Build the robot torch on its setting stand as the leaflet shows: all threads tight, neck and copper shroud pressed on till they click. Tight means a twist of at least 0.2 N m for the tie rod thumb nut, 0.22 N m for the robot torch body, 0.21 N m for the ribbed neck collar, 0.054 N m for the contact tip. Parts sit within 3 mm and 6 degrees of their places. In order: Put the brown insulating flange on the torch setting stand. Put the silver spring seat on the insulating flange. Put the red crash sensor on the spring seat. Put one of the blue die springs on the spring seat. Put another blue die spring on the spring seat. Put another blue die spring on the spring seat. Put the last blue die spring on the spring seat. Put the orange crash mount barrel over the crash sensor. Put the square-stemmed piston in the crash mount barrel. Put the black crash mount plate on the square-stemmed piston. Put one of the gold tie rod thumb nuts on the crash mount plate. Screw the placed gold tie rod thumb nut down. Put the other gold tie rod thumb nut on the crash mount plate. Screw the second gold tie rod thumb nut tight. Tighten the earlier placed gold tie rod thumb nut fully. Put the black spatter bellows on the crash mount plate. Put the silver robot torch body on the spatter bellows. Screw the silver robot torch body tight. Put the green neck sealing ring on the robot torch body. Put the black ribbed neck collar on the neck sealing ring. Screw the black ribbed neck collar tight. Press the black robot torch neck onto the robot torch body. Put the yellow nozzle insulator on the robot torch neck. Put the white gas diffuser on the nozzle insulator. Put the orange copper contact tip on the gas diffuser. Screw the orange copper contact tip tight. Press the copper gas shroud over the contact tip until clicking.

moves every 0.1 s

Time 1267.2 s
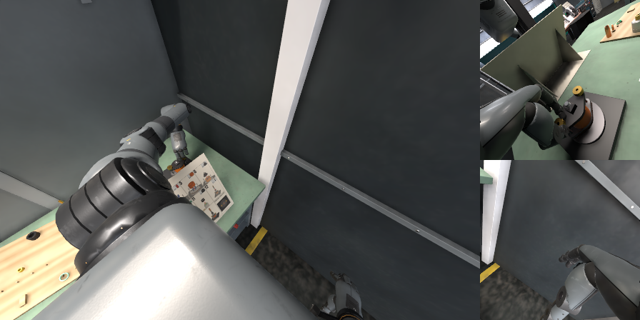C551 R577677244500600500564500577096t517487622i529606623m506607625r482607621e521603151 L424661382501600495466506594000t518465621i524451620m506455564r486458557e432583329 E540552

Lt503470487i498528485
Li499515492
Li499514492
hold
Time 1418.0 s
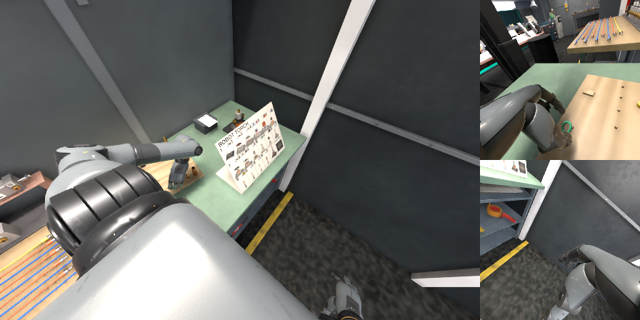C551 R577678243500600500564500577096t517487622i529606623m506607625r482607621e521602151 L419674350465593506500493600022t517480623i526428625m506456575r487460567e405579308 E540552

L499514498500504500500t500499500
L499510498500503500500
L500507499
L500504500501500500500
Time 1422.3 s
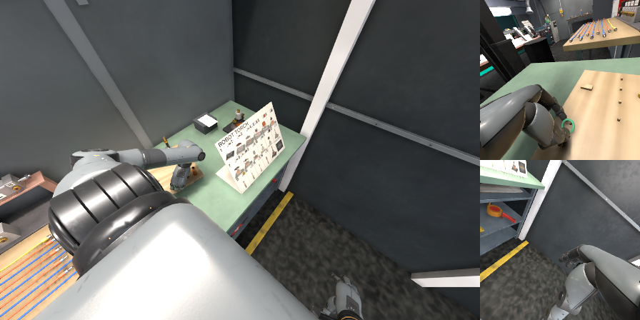C551 R577678243500600500564500577096t517487622i529606623m506607625r482607621e521602151 L419680349464593505504496600006t517472624i524443625m506456570r487460562e409583309 E540552

hold
L499500500t500500499i500497500m500500502r500500501
L499499500t500505500i501489501m500500504r500501504
L499497499t500508500i501485500m500500505r500501505
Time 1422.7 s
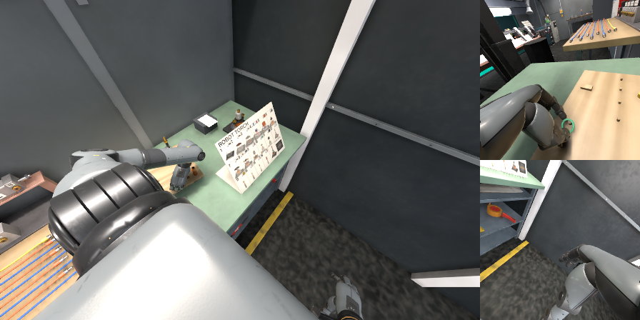C551 R577678243500600500564500577096t517487622i529606623m506607625r482607621e521602151 L419679349464593505504496600009t517473623i525439625m506456571r487460563e408583309 E540552

L500495500
L500492500m500500502
L500490500i500498500
L500489500
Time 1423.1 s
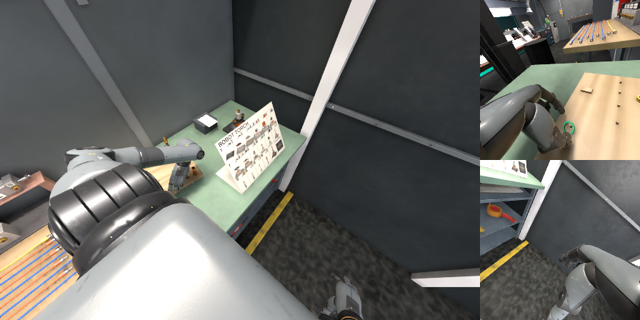C551 R577678243500600500564500577096t517487622i529606623m506607625r482607621e521602151 L419676349464593505504496600022t517480623i526428625m506456575r487460567e407581309 E540552

L500490500
hold
hold
hold
hold
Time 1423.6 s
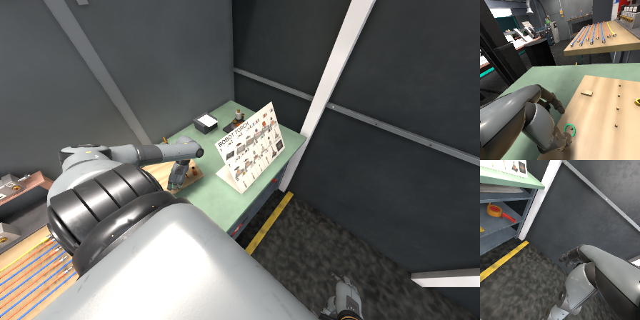C551 R577678243500600500564500577096t517487622i529606623m506607625r482607621e521602151 L419674349464593505504497600022t517480623i526427625m506456575r487460567e406579309 E540552

L500499500
hold
hold
L499497501500490498500
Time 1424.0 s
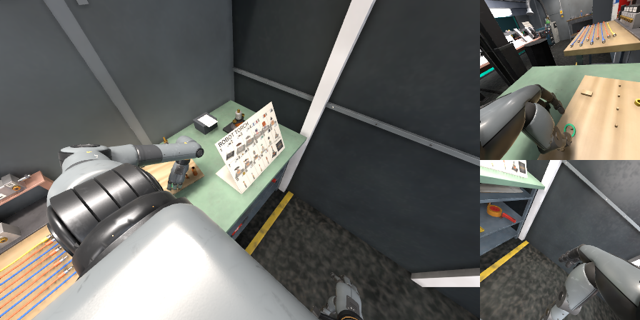C551 R577678243500600500564500577096t517487622i529606623m506607625r482607621e521602151 L419673349465593504502497600022t517480623i526427625m506456575r487460567e406579309 E540552

L498493502500480496500
L497494503501473494500
L496496503501469493500
L496497502502467493500
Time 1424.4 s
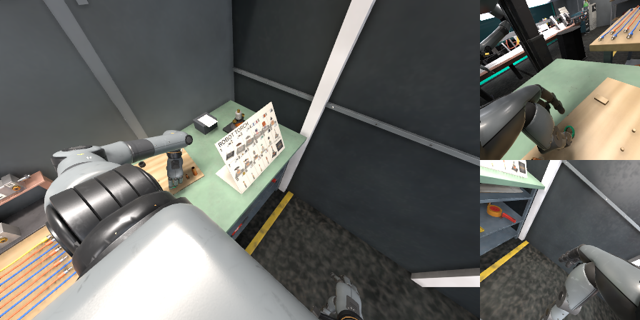C551 R577678243500600500564500577096t517487622i529606623m506607625r482607621e521602150 L417671350474596492460497591022t517480623i526427625m506456575r487460567e405579307 E540552

L497498502503466493500
L496499501503466494500
L496499501504467495500
L496500501505467495500
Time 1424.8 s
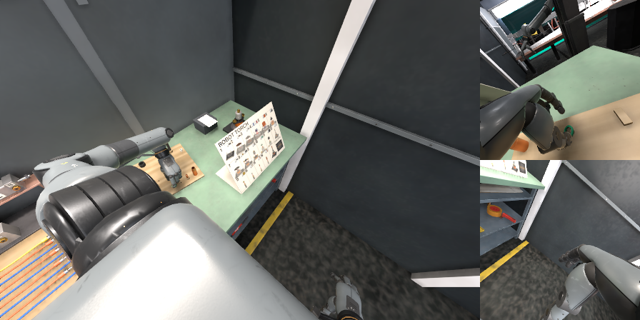C551 R577678243500600500564500577096t517487622i529606623m506607625r482607621e521602150 L417671351488598487420498560022t517480623i526427625m506456575r487460567e401579301 E540552

L496500501506467495500
L496501500507467496500
L497501500507467497500e486496467
L498501500507469498500
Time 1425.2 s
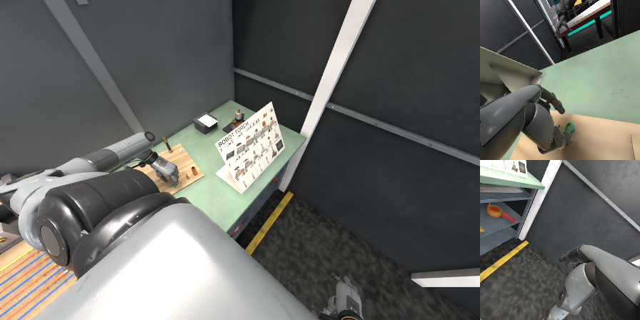C551 R577677243500600500564500577096t517487622i529606623m506607625r482607621e521602151 L415671351498600493401499513022t517480623i526427625m506456575r487460567e395578288 E540552

L498502500506472499500
L499504500505478500500
L499504500504486500500
L500503500502493500500
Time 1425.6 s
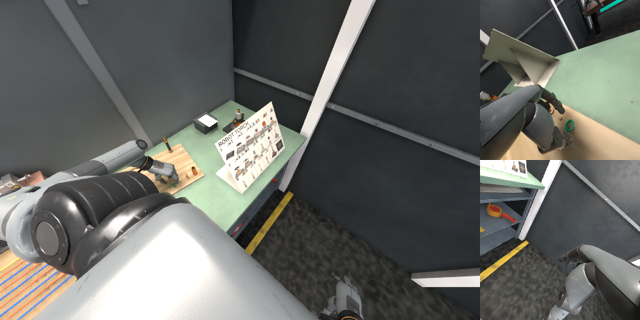C551 R577677243500600500564500577096t517487622i529606623m506607625r482607621e521602151 L415672352500600499401500484022t517480623i526427625m506456575r487460567e392578277 E540552

hold
hold
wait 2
Lt500501501i500498501
Lt500508501i501490502
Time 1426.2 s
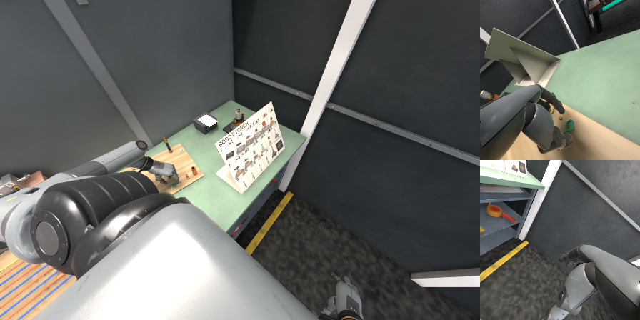C551 R577677243500600500564500577096t517487622i529606623m506607625r482607621e521602151 L415672352500600500401500483024t517481624i526426625m506456575r487460567e392578276 E540552

Lt500519501i502479501
Lt500527499i502476499
Lt500524497i502479497
hold
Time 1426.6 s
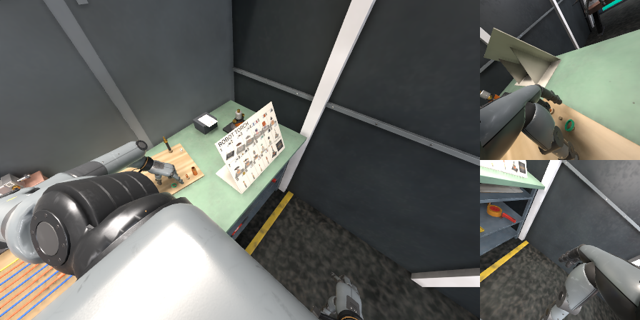C551 R577677243500600500564500577096t517487622i529606623m506607625r482607621e521602150 L415672352500600500401500483066t517509623i529398624m506456575r487460567e392578276 E540552

hold
hold
hold
L500502500t500496501i500503501
L500505500t500487502i499511501
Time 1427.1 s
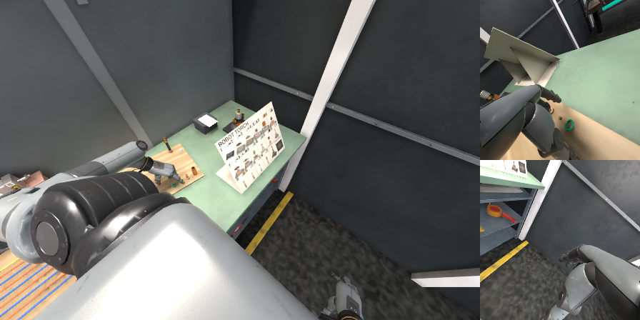C551 R577677243500600500564500577096t517487622i529606623m506607625r482607621e521602151 L415673352500600500401500483067t517510622i529397624m506456575r487460567e392578276 E540552

L500506499t500484499i498516499
L500505499t500485495i499513497
L500505500t500488488i499511490
L500504500t500488486i499512486
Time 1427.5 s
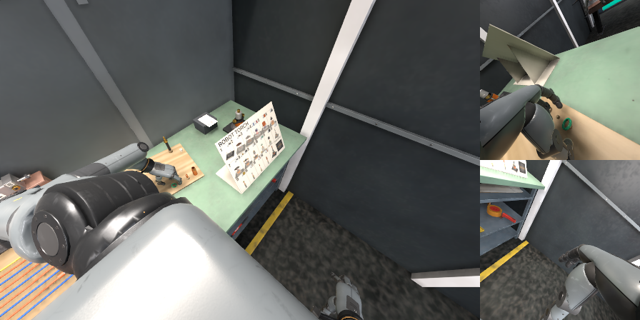C551 R577677243500600500564500577096t517487622i529606623m506607625r482607621e521602151 L415675352500600500401500483036t517490615i527418618m506456575r487460567e393580277 E540552

L500504500t500491491i499509490
L500504500t500498500i500501500m500500499r500500499
L500503500t500500499i500499498m500500501r500499500
L500503500t500498498i500499499m500500501r500500501
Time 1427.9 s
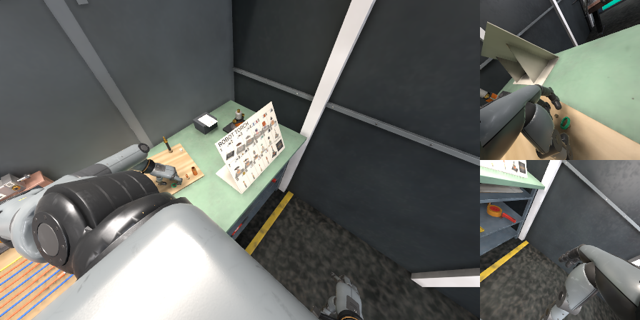C551 R577677243500600500564500577096t517487622i529606623m506607625r482607621e521602150 L415677352500600500401500483029t517485610i527422611m506456575r487460566e394581277 E540552

L500503500t501495497i500501498m500500498r500500499
L500502499t500501499i500501499m500500499r500501500
L500502499t500500499i500500499
Lt500499500i500501500m500500499r500500499
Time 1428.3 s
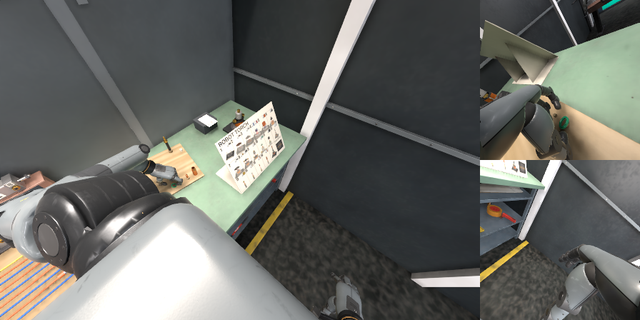C551 R577677243500600500564500577096t517487622i529606623m506607625r482607621e521602151 L415678351500600500401500483027t517483607i527423610m506456574r487460566e394582277 E540552

Lt500501500i500499500m500500501r500499500
Lt500499500i500501499m500500499r500499499
Lt500499500i500501499m500500498r500500498
Lt500497500i500502499m500500497r500500497
Lt500501500m500500502r500500502
Li500501500
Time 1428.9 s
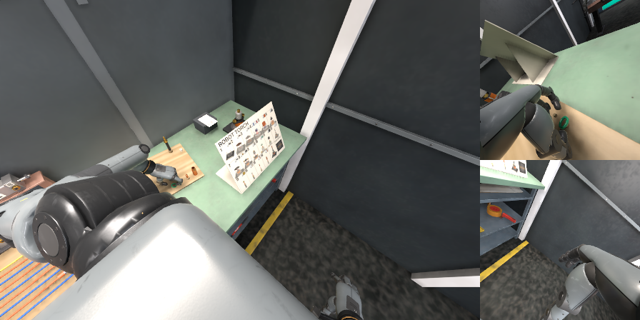C551 R577677243500600500564500577096t517487622i529606623m506607625r482607621e521602151 L415678351500600500401500483024t517481608i527425609m506456572r487460564e394582277 E540552

hold
hold
L499504500t500502500i500499500
L499508500
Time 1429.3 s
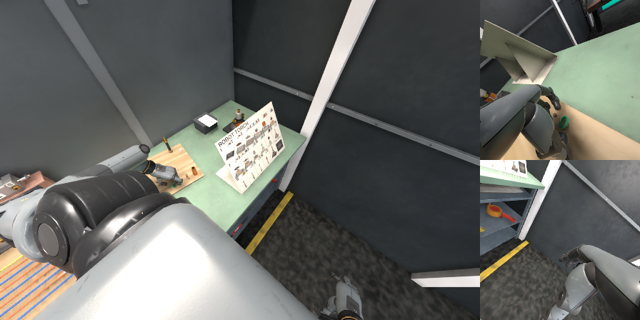C551 R577677243500600500564500577096t517487622i529606623m506607625r482607621e521602151 L415679352500600500401499483026t517483607i527425609m506456575r487459567e394582278 E540552

L499508500t500501500
L499507501i500499500
L499505500
L500503500
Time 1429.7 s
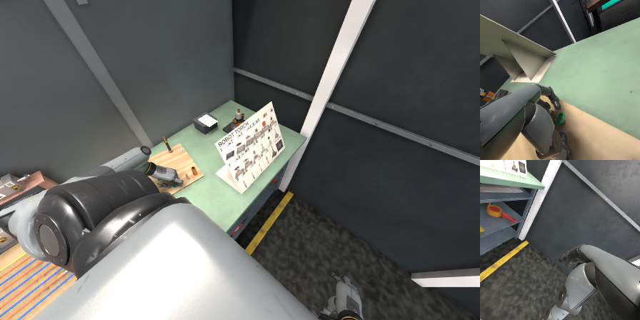C551 R577677243500600500564500577096t517487622i529606623m506607625r482607621e521602150 L414682352500600500401500483028t517484608i527424609m506456575r487459567e396584279 E540552

L500502500
hold
hold
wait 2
L500501500
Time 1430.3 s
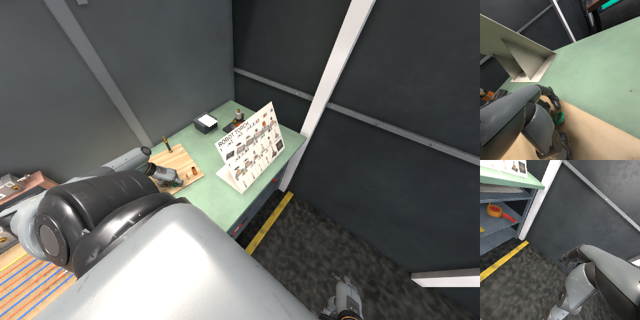C551 R577677243500600500564500577096t517487622i529606623m506607625r482607621e521602151 L414682352500600500401500483028t517484608i527423609m506456575r487459567e396585279 E540552

L500502500
L500502500
L500502500
L500502500
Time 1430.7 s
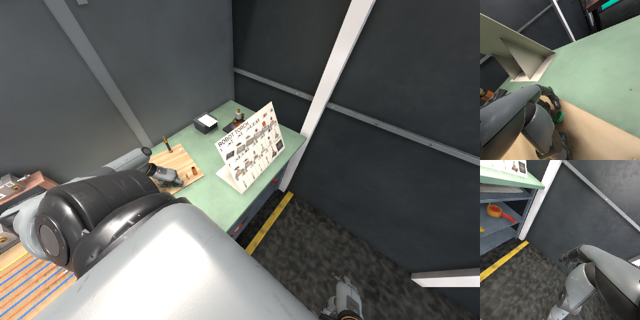C551 R577677243500600500564500577096t517487622i529606623m506607625r482607621e521602150 L414683352500600500401500483028t517484608i527423609m506456575r487459567e396585279 E540552

L500502500
L500503500
L500503500i500500501
L500500500
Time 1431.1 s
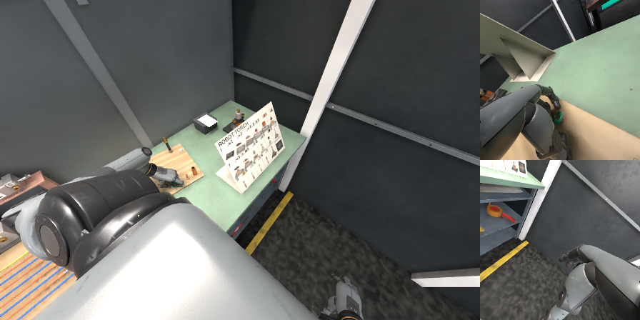C551 R577677243500600500564500577096t517487622i529606623m506607625r482607621e521602151 L414684352500600500401500483028t517484607i527424608m506456575r487459567e396586280 E540552

hold
Li500499501
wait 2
Li500499501
Lt500497500i500503500
Lt500495500i499505500
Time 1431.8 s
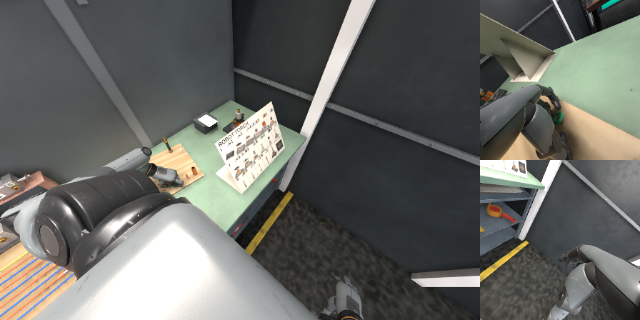C551 R577677243500600500564500577096t517487622i529606623m506607625r482607621e521602151 L414683352500600500401500483026t517483607i527425609m506456575r487459567e396585279 E540552

hold
Lt500496500i499505500
Li499505500
Lt500498500i500505500
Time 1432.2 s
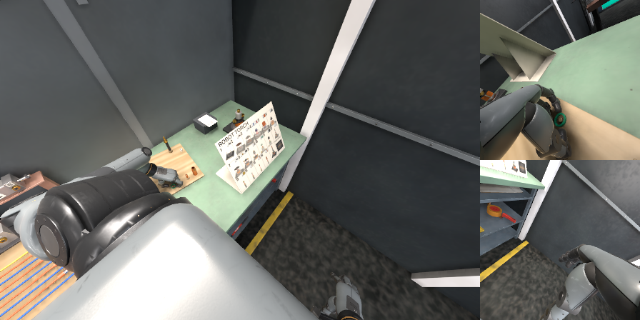C551 R577677243500600500564500577096t517487622i529606623m506607625r482607621e521602151 L414683352500600500401500483017t517478608i526432609m506456575r487459567e396585279 E540552

Lt500498500i500505500
Lt500497500i500504500
Lt500497500i500504500
Lt500496500i500504500
L500501500t500496500i500504500
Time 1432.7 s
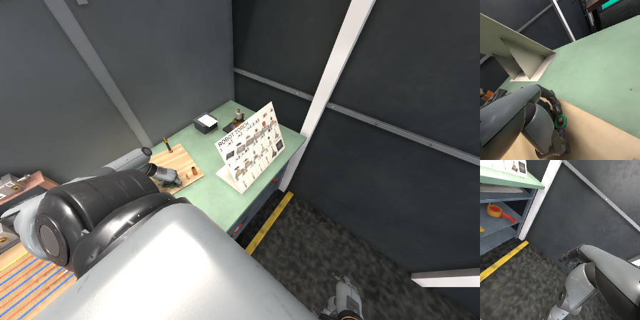C551 R577677243500600500564500577096t517487622i529606623m506607625r482607621e521602151 L414683352500600500401500483011t517474608i525437609m506456575r487459567e396585279 E540552

Lt500500499i500501500r500500499
Lt501498499i500503499m500500497r500500497
hold
Lt501496499i500504498m500500497r500500497
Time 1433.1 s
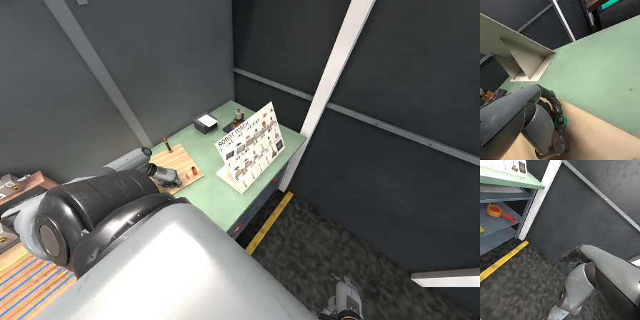C551 R577677243500600500564500577096t517487622i529606623m506607625r482607621e521602151 L414683352500600500401500483010t518473607i525437609m506456572r487459564e396585279 E540552

Lt500497499m500500497r500500497
Lm500500497r500500497
Lm500500497r500500497
hold
L500500500m500500497r500499498
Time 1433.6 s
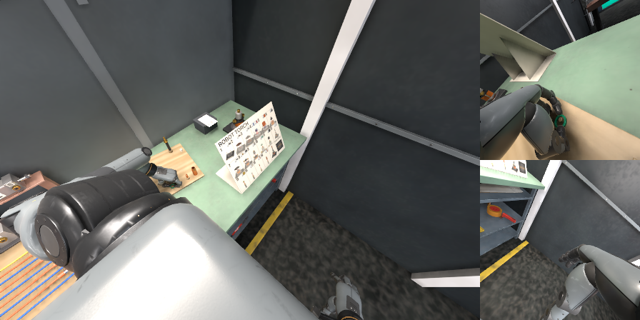C551 R577677243500600500564500577096t517487622i529606623m506607625r482607621e521602151 L414683352500600500401500483010t517473607i525437609m506456568r487459560e396585279 E540552

L500499500
L500497500
L500495500
L500493500
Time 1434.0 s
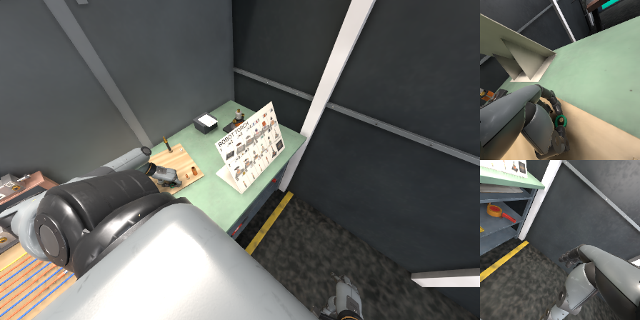C551 R577677243500600500564500577096t517487622i529606623m506607625r482607621e521602150 L414682352500600500401500483010t517473608i525437609m506456566r487458559e396585279 E540552

L500492500
L501492500
hold
L500499500
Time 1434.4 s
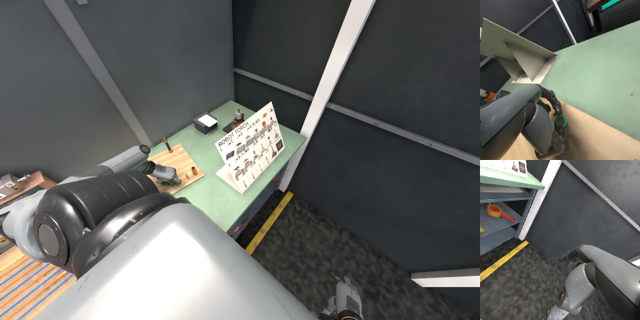C551 R577677243500600500564500577096t517487622i529606623m506607625r482607621e521602151 L414679352500600500401499483010t517473608i525437609m506456566r487458559e395583278 E540552

hold
hold
L505487509
L510473520501501500500
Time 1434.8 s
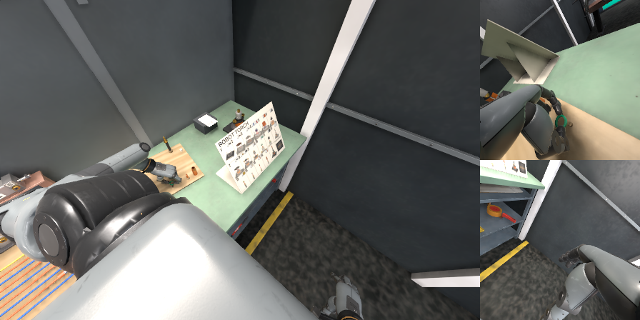C551 R577677243500600500564500577096t517487622i529606623m506607625r482607621e521602151 L416675355500600500401500483010t517473608i525437609m506456566r487458559e395582278 E540552

L515465529501502501500
L517463535500502501500
L519462537500502501500e501486527
L519462538501502501500e503486528
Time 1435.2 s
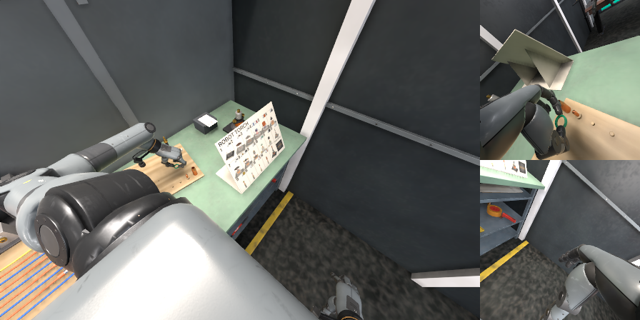C551 R577677243500600500564500577096t517487622i529606623m506607625r482607621e521602150 L423659369498600501401498486010t517473608i525437609m506456566r487458559e394577287 E540552

L519462538501502501500e506489530
L518463538501502501500e508489530
L517465536501502501500
L516469532501502501500
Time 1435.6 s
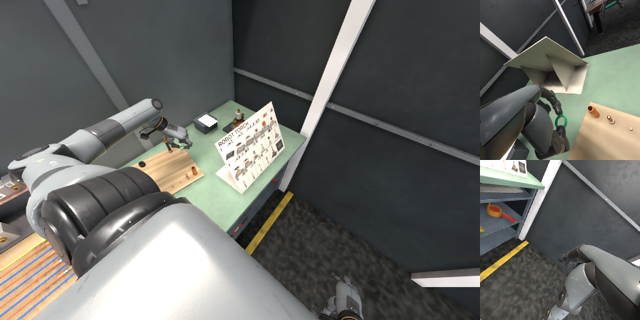C551 R577677243500600500564500577096t517487622i529606623m506607625r482607621e521602150 L431643386496600502401497490010t517473608i525437609m506456566r487458559e397572300 E540552

L513476525
L509483517
L504491508
L501498502
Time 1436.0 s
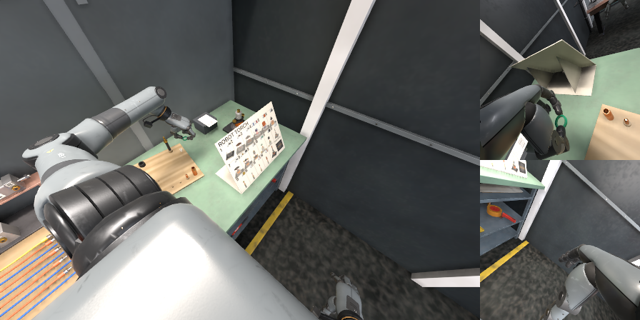C551 R577677243500600500564500577096t517487622i529606623m506607625r482607621e521602150 L434637392496600502401496490010t517473608i525437609m506456566r487458559e400570306 E540552

L500500500
hold
hold
L500500500500501501500 B505500500
B514500500
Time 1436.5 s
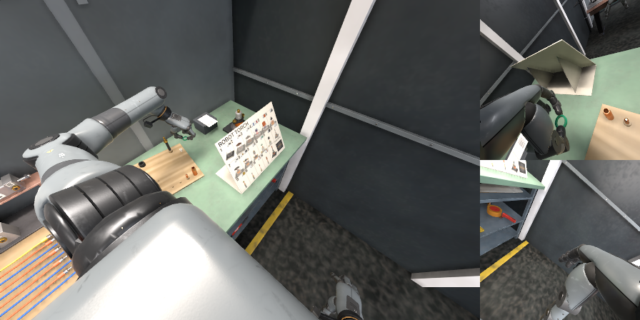C551 R577677243500600500564499577096t517487622i529606623m506607625r482607621e521602151 L434637392496600503401496491010t517473608i525437609m506456566r487458559e401570307 E540552

L501500501500500500500 B524500499
L503501503 B533500498
B542500498
B550500498
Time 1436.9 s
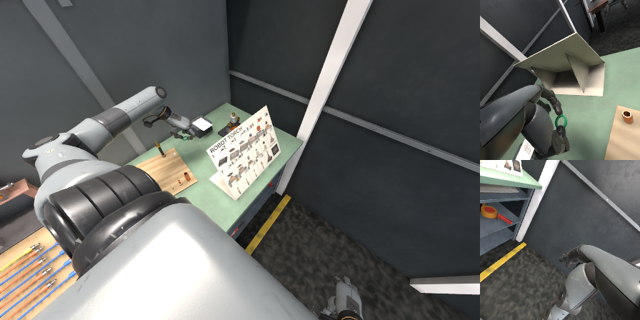C551 R577677243500600500564499577096t517487622i529606623m506607625r482607621e521602151 L434637392496600503400496491010t517473608i525437609m506456566r487458559e401570307 E540552

L501501501 B556500498
B561500498
B564500498
B567500497
